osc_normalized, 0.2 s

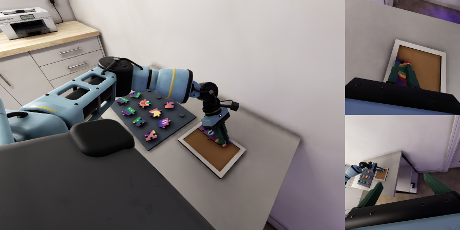R 359 -377 356, 62 46 -63, 31 -89 -34, 110. L 558 144 26, -3 -60 -80, -100 4 0, 18. Base. Head 44 45. Camera 168 57 503, 51 49 -71, 70 -72 0

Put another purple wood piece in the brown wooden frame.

[0.000, 0.000, 0.000, 0.000, 0.000, 0.000, -1.00, 0.001, 0.027, 0.072, -0.003, -0.003, -0.001, 0.01, 0.000, 0.000, 0.000, 0.000, 0.000]
